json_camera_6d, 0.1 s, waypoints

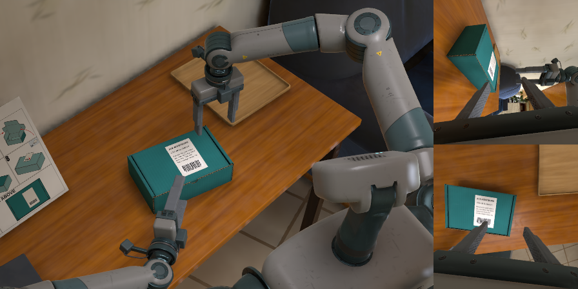R -5 -57 1649, -5 64 77, 87 -36 35, 90. L -91 121 1545, 18 -68 71, -1 -72 -69, 80. Base. Camera 1420, 5 -64 -77
{"right": {"position": [-0.005, -0.057, 1.649], "rotation": [-0.495, -0.685, 0.534, 0.867, -0.356, 0.347], "gripper": 0.090}, "left": {"position": [-0.091, 0.121, 1.545], "rotation": [-0.983, -0.116, 0.140, -0.014, -0.723, -0.691], "gripper": 0.080}, "base": [0.000, 0.000, 0.000]}

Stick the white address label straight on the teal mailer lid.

{"done": true}
